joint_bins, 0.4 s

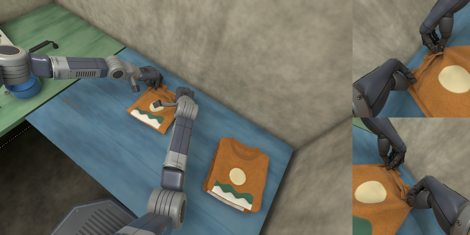R joints 1 43 -28 53 28 -41 -11, 686 -19 812, 22 13 -97, 85 46 26, 0, tips 15 42 125, 22 54 127, 4 55 125, -12 47 121, -28 49 109. L joints 28 69 -100 54 75 -19 4, 694 113 811, 22 -13 -97, -86 45 -25, 0, tips 11 -51 121, 21 -44 123, 4 -63 125, -13 -49 122, -27 -51 109. Torso joints 561. Base. Camera 187 -232 1531, 50 21 -84, 53 -84 11

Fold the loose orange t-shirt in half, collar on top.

128 128 128 128 128 128 128 61 124 85 143 130 160 137 127 146 132 127 148 129 128 149 128 128 128 128 128 128 128 128 60 125 168 142 131 98 136 128 113 132 128 114 128 128 114 128 128 128 128 128
